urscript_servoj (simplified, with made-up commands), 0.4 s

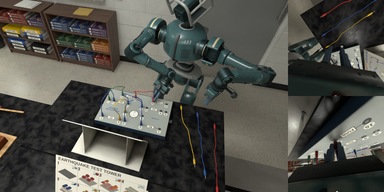R joints 94 -5 -126 120 -129 91 -31, 348 -12 867, 63 -16 -76, 24 97 -1, 12. L joints 102 78 -82 114 -72 103 -65, 363 337 1084, -3 -15 -99, 97 -26 1, 26. Torso joints 406. Base. Camera 1158 446 1883, -57 -38 -73, -58 82 2
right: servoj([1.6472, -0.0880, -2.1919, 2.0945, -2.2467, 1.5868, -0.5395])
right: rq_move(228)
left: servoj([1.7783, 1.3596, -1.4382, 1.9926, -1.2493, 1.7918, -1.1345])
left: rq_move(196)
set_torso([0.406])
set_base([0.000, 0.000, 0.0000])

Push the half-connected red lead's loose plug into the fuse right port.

right: servoj([1.6194, -0.0968, -2.2198, 2.0675, -2.2700, 1.5691, -0.5344])
right: rq_move(255)
left: servoj([1.7780, 1.3570, -1.4386, 1.9887, -1.2495, 1.7925, -1.1357])
set_base([0.000, 0.000, 0.0001])
